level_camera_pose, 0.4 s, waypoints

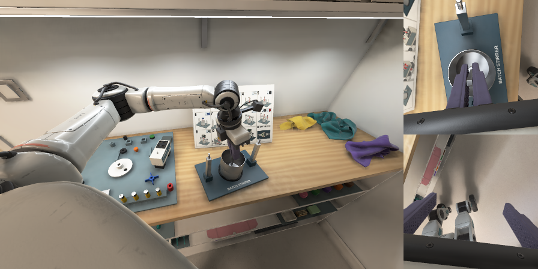R 393 229 6, 0 100 0, 53 0 -85, 128. L 128 393 347, 25 96 9, 35 0 -94, 7. Base. Head 33 40. Camera 1358, 0 64 77, 100 0 0
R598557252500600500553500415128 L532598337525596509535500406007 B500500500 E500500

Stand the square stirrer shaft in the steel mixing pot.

L532601337525596509535500406000
